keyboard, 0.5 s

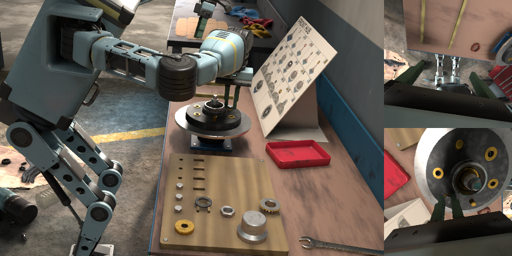R 162 552 1292, 0 100 0, -99 0 12, 16. L 57 444 1700, -24 93 -28, 6 -27 -96, 110. Base. Camera 654, 3 45 89, 100 -7 0

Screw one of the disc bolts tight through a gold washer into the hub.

R> s1 e21 x16
